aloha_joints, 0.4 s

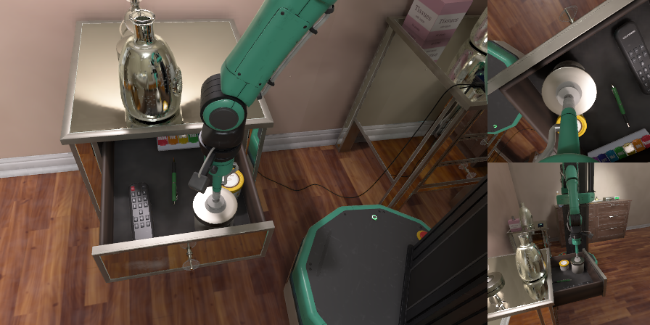R joints -26 76 4 74 1 26 107, 488 216 82, 0 0 -100, 99 15 0, 0. Torso joints 679. Camera 339 587 696, 18 -63 -76, -92 -38 10
[-0.461, 1.321, 0.075, 1.298, 0.014, 0.449, 1.873, 0.00, 0.679]

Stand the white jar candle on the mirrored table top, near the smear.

[-0.460, 1.288, 0.079, 1.324, 0.015, 0.451, 1.871, 0.00, 0.679]
